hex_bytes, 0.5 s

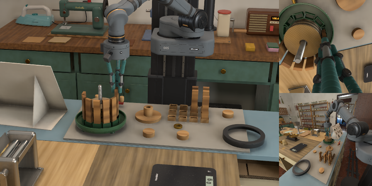R -85 722 1714, 0 100 0, 93 0 38, 14. Camera 894, 0 40 92, 100 -1 0

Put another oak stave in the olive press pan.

82B81486C7D87FC802EEB
